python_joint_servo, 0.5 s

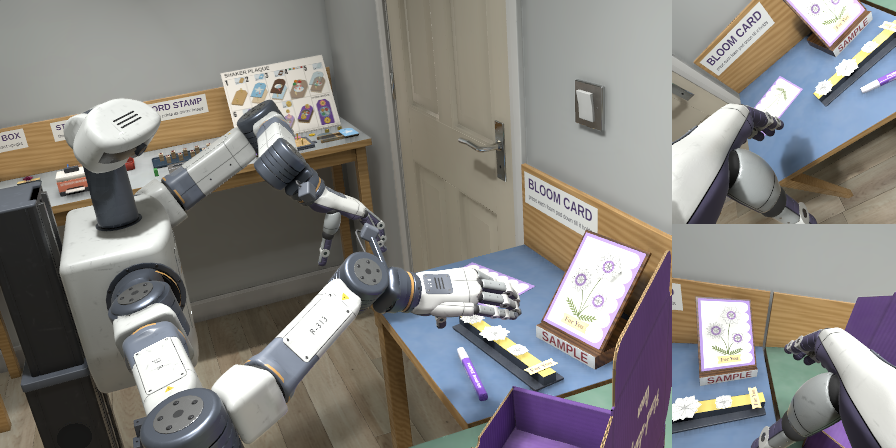R joints 101 88 -90 125 49 -50 85, 553 -356 177, 51 31 -80, 83 -42 37, 96, tips 15 -12 123, 21 106 124, 4 106 125, -13 107 122, -28 104 102. L joints 113 11 -85 110 78 -97 98, 448 -60 182, 0 0 -100, -100 0 0, 96, tips 15 12 123, 21 -106 124, 4 -106 125, -13 -107 122, -28 -104 102. Torso joints 551. Base. Camera 128 -1267 757, 22 90 -38, 95 -29 -13
right.servo_j([1.768, 1.535, -1.578, 2.189, 0.863, -0.874, 1.477])
right.gripper.move(0.096)
right.move_thumb(0.015, -0.012, 0.123)
right.move_index(0.021, 0.106, 0.124)
right.move_middle(0.004, 0.106, 0.125)
right.move_ring(-0.013, 0.107, 0.122)
right.move_little(-0.028, 0.104, 0.102)
left.servo_j([1.972, 0.198, -1.487, 1.922, 1.357, -1.685, 1.702])
left.gripper.move(0.096)
left.move_thumb(0.015, 0.012, 0.123)
left.move_index(0.021, -0.106, 0.124)
left.move_middle(0.004, -0.106, 0.125)
left.move_ring(-0.013, -0.107, 0.122)
left.move_little(-0.028, -0.104, 0.102)
torso.move(0.551)
base.move(0.000, 0.000, 0.000)

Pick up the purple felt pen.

right.servo_j([2.214, 1.311, -1.911, 2.175, 1.229, -1.217, 1.212])
left.servo_j([1.970, 0.198, -1.489, 1.924, 1.355, -1.683, 1.704])
torso.move(0.552)
